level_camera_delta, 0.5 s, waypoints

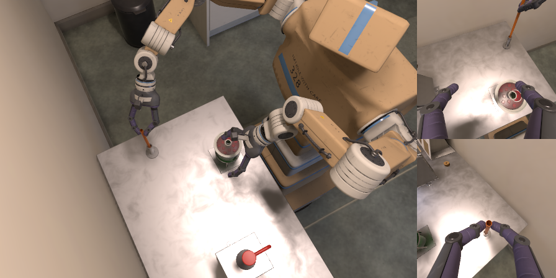R -211 1057 444, -13 77 -63, -98 0 20, 6, tips 0 -8 147, 0 14 147. L 58 1040 356, -57 82 -8, -15 0 99, 106, tips 0 62 146, 0 -61 147. Base. Camera 2038, 0 93 37, 100 0 0

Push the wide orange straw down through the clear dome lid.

R500500500500500500494t500508495i500486493 L485479401500500500501t500500500i500500500 B500500500
